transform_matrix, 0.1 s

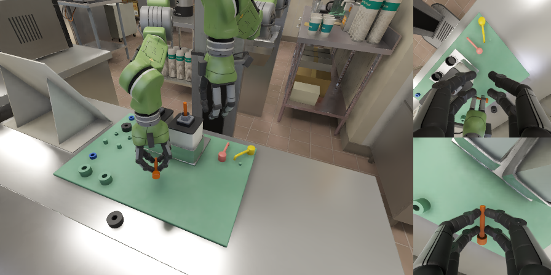R 606 -34 897, 4 2 -100, -47 88 0, 4, tips 19 -9 146, 18 12 146, -18 10 147, -18 -11 147. L 512 114 1053, 0 0 -100, 79 61 0, 21, tips 18 18 147, 18 -18 146, -18 -18 147, -18 18 147. Base. Camera 978 199 1353, -75 -17 -64, -25 97 4
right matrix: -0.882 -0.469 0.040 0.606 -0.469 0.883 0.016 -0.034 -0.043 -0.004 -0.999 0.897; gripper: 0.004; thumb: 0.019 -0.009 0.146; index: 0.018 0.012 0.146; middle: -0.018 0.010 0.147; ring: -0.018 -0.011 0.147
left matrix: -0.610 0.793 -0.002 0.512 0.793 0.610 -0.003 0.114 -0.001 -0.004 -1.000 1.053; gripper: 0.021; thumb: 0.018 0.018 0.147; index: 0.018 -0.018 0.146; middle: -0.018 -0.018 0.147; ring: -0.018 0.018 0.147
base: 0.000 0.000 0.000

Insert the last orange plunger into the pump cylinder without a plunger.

right matrix: -0.754 -0.655 0.034 0.601 -0.655 0.755 0.015 -0.036 -0.035 -0.011 -0.999 0.940; gripper: 0.000; thumb: 0.019 -0.002 0.143; index: 0.018 0.001 0.142; middle: -0.018 -0.002 0.142; ring: -0.018 0.002 0.142
left matrix: -0.610 0.793 -0.002 0.511 0.793 0.610 -0.002 0.114 -0.001 -0.003 -1.000 1.053
